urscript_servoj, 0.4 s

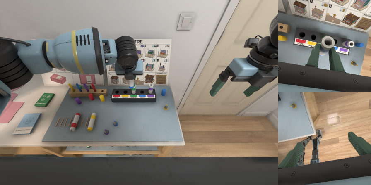R joints 108 66 -76 121 -81 102 -124, 390 -313 1097, 1 0 -100, 0 -100 0, 110. L joints 110 18 -98 92 68 -77 79, 561 40 1011, 43 0 -90, 0 -100 0, 23. Torso joints 479. Base. Head 0 50. Camera 139 0 1396, 64 0 -77, 0 -100 0
servoj([1.8922, 1.1524, -1.3340, 2.1087, -1.4221, 1.7857, -2.1674]) # right
rq_move(0) # right
servoj([1.9118, 0.3127, -1.7050, 1.6121, 1.1862, -1.3427, 1.3703]) # left
rq_move(202) # left
set_torso([0.479])
set_base([0.000, 0.000, 0.0000])
set_head([0.0000, 0.8747])

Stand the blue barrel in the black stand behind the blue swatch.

servoj([1.8926, 1.1518, -1.3339, 2.1094, -1.4214, 1.7860, -2.1659]) # right
servoj([1.8358, 0.1537, -1.8251, 1.5466, 0.7888, -1.2584, 1.6163]) # left
rq_move(255) # left
